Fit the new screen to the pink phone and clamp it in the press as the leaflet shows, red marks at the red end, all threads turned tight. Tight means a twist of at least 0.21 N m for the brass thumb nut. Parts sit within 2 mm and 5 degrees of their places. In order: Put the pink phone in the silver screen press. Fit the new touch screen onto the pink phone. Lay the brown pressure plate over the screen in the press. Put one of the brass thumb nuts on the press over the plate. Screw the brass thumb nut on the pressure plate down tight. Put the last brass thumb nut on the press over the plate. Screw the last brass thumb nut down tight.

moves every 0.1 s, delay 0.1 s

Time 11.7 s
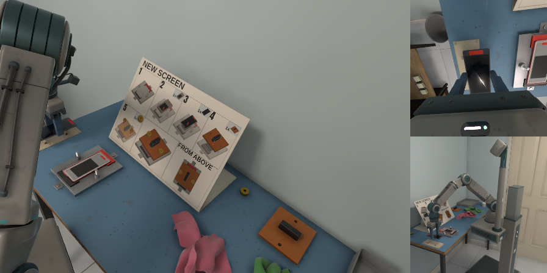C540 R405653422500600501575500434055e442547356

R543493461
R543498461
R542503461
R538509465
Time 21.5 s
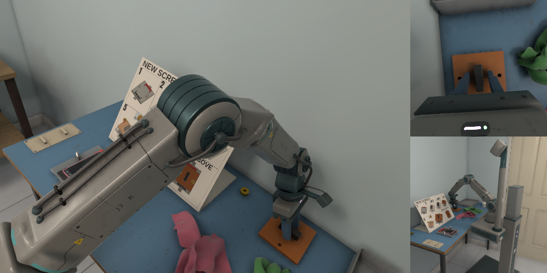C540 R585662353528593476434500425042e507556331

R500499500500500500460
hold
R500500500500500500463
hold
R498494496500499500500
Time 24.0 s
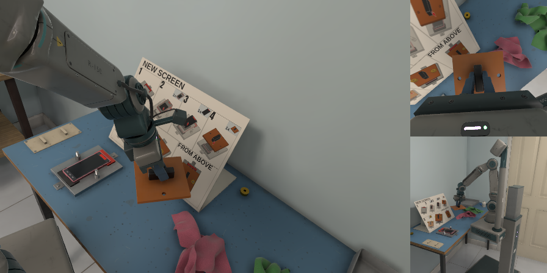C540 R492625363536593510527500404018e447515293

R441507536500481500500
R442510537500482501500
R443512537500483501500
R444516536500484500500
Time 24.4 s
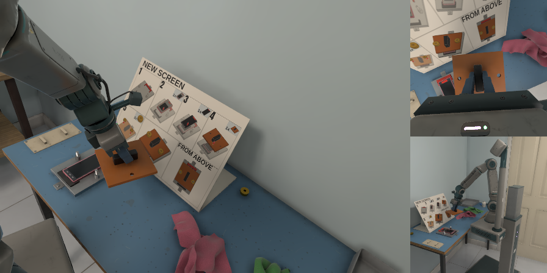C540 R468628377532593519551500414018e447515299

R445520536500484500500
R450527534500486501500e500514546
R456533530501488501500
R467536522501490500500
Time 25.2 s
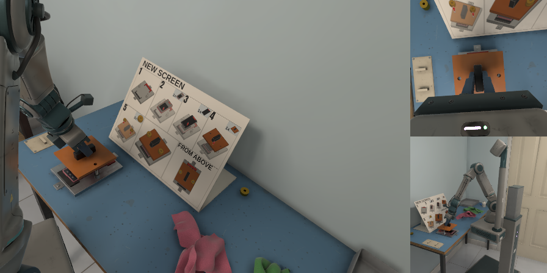C540 R437649396524593528575500434018e446526330

R501499499
hold
hold
hold
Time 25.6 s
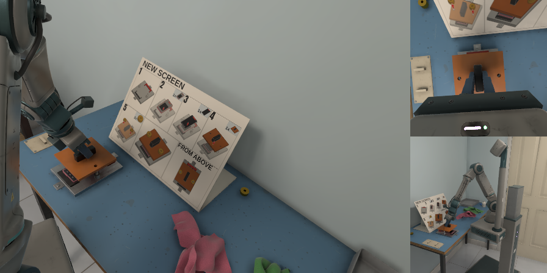C540 R437650396524593528575500434018e445526330

R500504500
R500509499
R500512499
R500512499
R500510500
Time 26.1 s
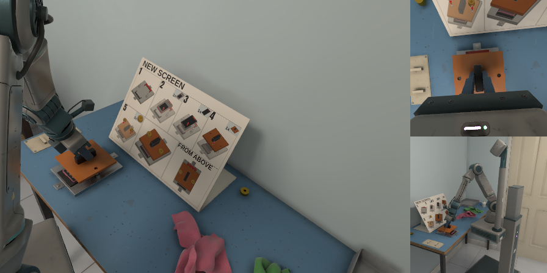C540 R437653396524593528575500434018e445527332

R500509500
R500505500
hold
hold
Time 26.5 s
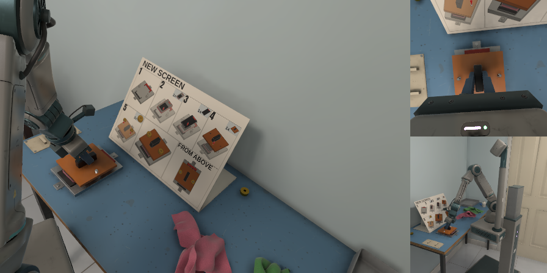C540 R437656396524593528575500434018e444529335

R500502500500500500524
hold
R500501500
hold
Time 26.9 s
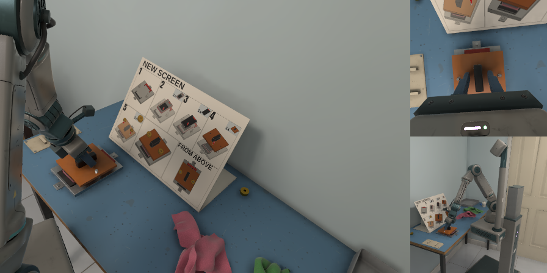C540 R437657396524593528575500434042e444529335

R502492498
R505481496500502501500
R517474489499509501500
R533476479498518502500
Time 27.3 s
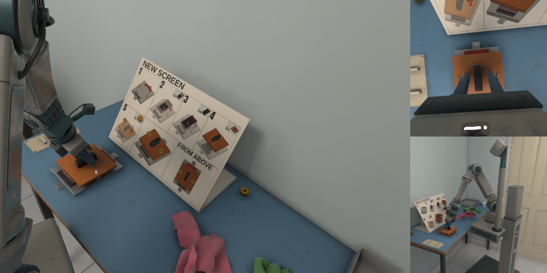C540 R438654396524593528575500433042e445527332

R548482471498527503500
R556487466498533503500
R559490465498538504500
R559492466498541505500
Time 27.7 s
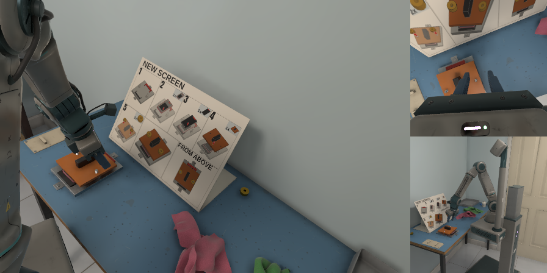C540 R455646386529594517549501413042e450522321

R560494468498544505500
R560495469499545505500
R559497471500547506500
R560497472502549505500
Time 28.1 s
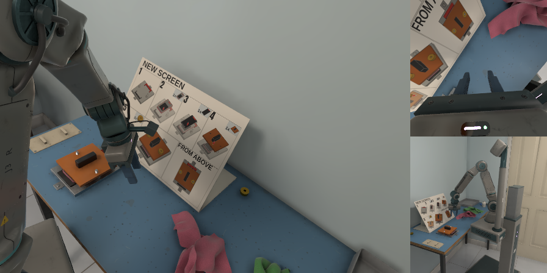C540 R479643373526597498491500400042e456520316

R560499474503549505540
R560500476503549504540
R561501479504549504540
R562502482505550503529
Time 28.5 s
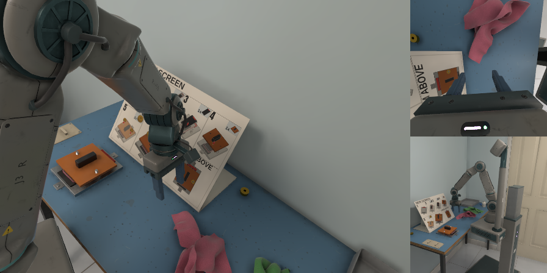C540 R503642363513598487430500429078e466522315

R563504485505549502500
R564506489505547501500
R565509495505545500500
R565511501506543499500
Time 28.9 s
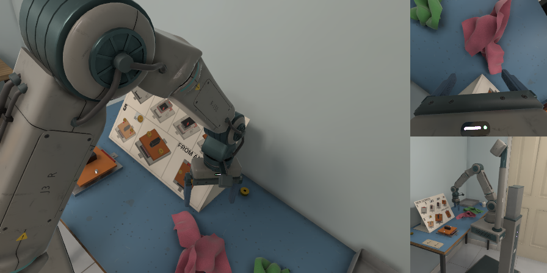C540 R528644357500599489401499490107e479528318

R562514511505541498500
R557518523504538497500
R546522536504533497500
R532523546503528497500
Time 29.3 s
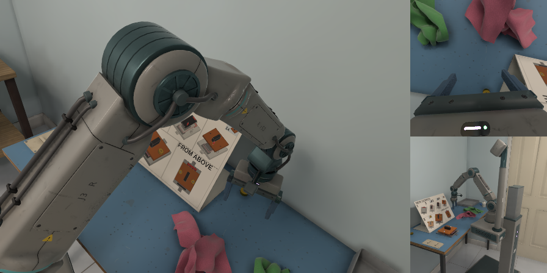C540 R553649361498600496412500547107e494540325

R518521545502519498500
R506518538501509499500
R501512524501502499500
R499506511
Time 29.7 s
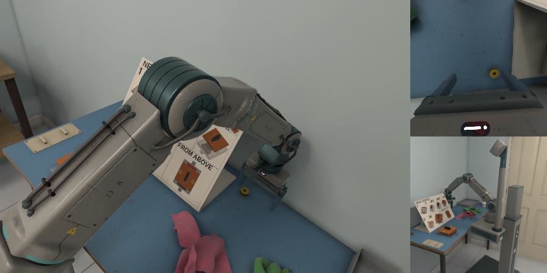C540 R563658378499600499429500570107e500553336

hold
hold
hold
R500507500e500504504
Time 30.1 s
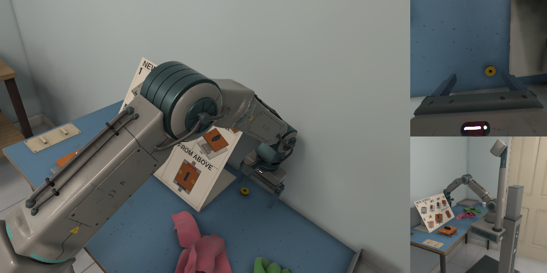C540 R562660381500600500429500570107e500555338

R501515500e502508506
R501517500
R501512500
R500506499
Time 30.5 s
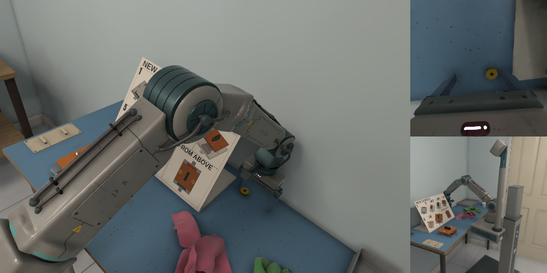C540 R563665381500600500429500570107e501557340

hold
R500500500
hold
hold
R500500500500500500460
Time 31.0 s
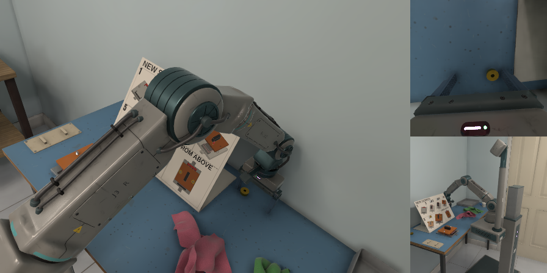C540 R563666381500600500429500570107e501558340

R500500500500500500460
R500500500500500500460
R500500500500500500460
R500500500500500500468
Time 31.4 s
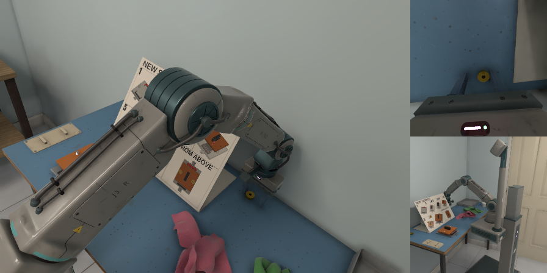C540 R563666381500600500429500570038e501558340

hold
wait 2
R499495495500497500492
R499487487500491500500
R496478474500482500500
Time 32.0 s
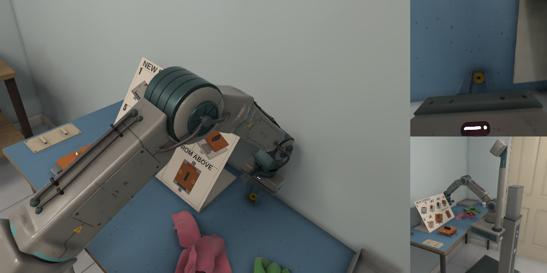C540 R562665380500600500427500568025e501558339

R491475462500471500500
R479474456500462500500
R466474460500455500500
R453477471499451500500
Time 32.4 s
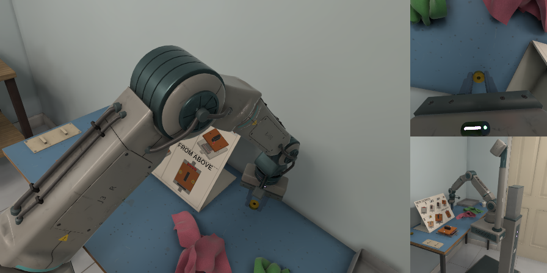C540 R557655365500600500405500531025e499545328

R445481482499447500500
R441485492499445501500
R441488499499444501500
R443492506499444500500
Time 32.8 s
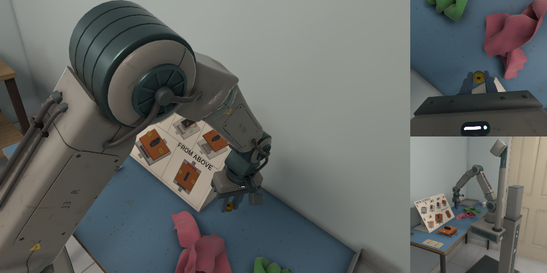C540 R535648358500600500409500459025e488531314

R444494510500444500500
R445496512500444501500
R446497513500444501500
R446498515499444500500
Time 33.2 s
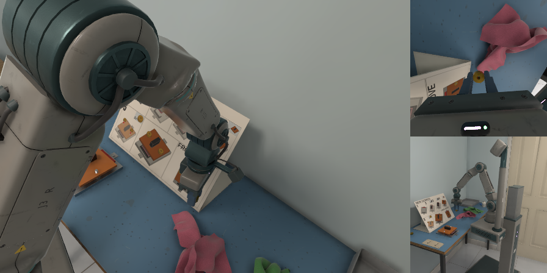C540 R513645361500600500465500407025e479525309

R445498517500444500500
R445500518500444500500
R446501519500444501500
R445502521500444500500
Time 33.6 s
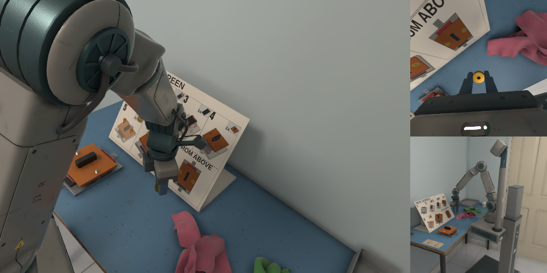C540 R491645368501600500541500409025e474523309

R443503523500445500500
R442504525500447500500e499506520
R443506525499450501500e501509525
R445508525500454501500
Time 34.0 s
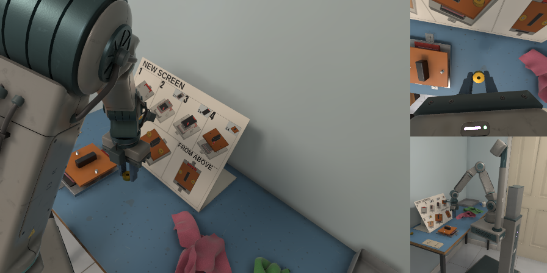C540 R468646377501600500593499463025e473524314

R448510525500460500500
R456513521500470500500
R469516515500481500500
R484515508500491501500
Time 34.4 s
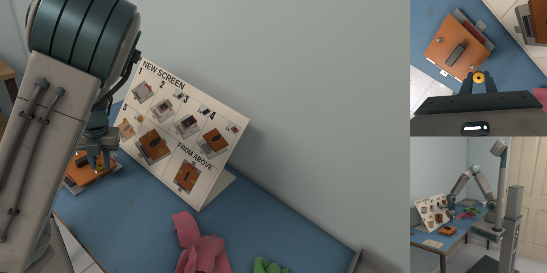C540 R448651385501600499599499513025e473530327

R494508503
hold
R500499499501500500500
hold
